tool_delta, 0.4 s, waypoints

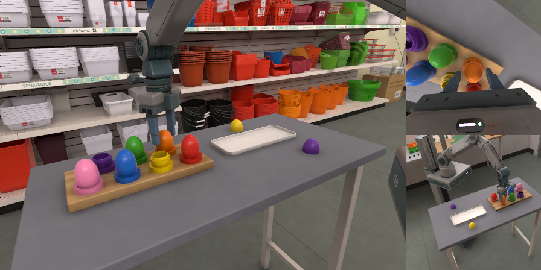R -112 231 609, 0 100 0, 46 0 89, 60. Base. Camera 304, -1 36 93, 100 4 0

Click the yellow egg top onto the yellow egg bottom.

R498509466500500500500 B500500500
